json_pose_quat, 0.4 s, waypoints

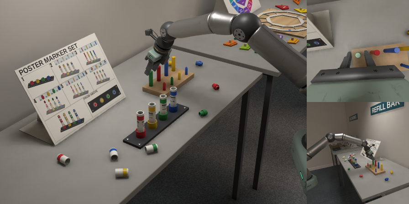R 676 -426 878, 37 -25 -90, -56 -83 0, 40. Base. Camera 529 1259 1712, 7 -86 -51, -100 -7 -1
{"arm": {"position": [0.676, -0.426, 0.878], "rotation": [0.067, 0.932, -0.283, 0.217], "gripper": 0.040}, "base": [0.000, 0.000, 0.000]}

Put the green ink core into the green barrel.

{"arm": {"position": [0.676, -0.425, 0.878], "gripper": 0.000}}
